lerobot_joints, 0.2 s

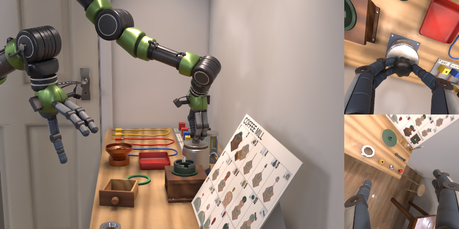R joints 24 -10 123 7 -113 9, 449 -369 254, 59 -25 -77, 64 -45 63, 126, tips 0 -75 146, 12 74 147, -12 74 147. L joints -9 42 31 -31 -100 -49, 638 189 138, 0 1 -100, -50 86 1, 31, tips 0 28 144, 12 -21 146, -12 -20 146. Torso joints 808. Base. Camera 863 -1294 551, -20 95 -22, 98 21 1
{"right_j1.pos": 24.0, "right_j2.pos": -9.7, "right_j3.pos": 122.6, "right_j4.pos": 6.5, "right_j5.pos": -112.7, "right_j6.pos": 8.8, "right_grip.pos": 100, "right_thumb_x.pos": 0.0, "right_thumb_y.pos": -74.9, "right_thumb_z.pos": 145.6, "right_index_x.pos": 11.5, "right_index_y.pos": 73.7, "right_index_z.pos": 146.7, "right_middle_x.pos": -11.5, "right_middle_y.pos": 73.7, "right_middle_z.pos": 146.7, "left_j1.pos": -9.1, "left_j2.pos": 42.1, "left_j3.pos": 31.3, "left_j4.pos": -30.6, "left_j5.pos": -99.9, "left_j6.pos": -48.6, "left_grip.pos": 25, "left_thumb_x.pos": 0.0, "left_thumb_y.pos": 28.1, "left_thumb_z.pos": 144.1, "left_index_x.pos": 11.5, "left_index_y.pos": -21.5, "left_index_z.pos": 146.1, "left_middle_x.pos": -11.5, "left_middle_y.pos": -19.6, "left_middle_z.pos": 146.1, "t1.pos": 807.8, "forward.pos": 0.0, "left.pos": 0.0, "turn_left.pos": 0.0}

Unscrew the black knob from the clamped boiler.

{"right_j1.pos": 24.0, "right_j2.pos": -9.8, "right_j3.pos": 122.7, "right_j4.pos": 6.5, "right_j5.pos": -112.7, "right_j6.pos": 8.8, "right_grip.pos": 100, "right_thumb_x.pos": 0.0, "right_thumb_y.pos": -74.8, "right_thumb_z.pos": 145.6, "right_index_x.pos": 11.5, "right_index_y.pos": 73.6, "right_index_z.pos": 146.7, "right_middle_x.pos": -11.5, "right_middle_y.pos": 73.6, "right_middle_z.pos": 146.7, "left_j1.pos": -9.1, "left_j2.pos": 41.7, "left_j3.pos": 32.1, "left_j4.pos": -30.6, "left_j5.pos": -100.5, "left_j6.pos": -49.2, "left_grip.pos": 23, "left_thumb_x.pos": 0.0, "left_thumb_y.pos": 29.6, "left_thumb_z.pos": 144.1, "left_index_x.pos": 11.5, "left_index_y.pos": -21.5, "left_index_z.pos": 146.1, "left_middle_x.pos": -11.5, "left_middle_y.pos": -19.7, "left_middle_z.pos": 146.1, "t1.pos": 807.9, "forward.pos": 0.0, "left.pos": 0.0, "turn_left.pos": 0.0}
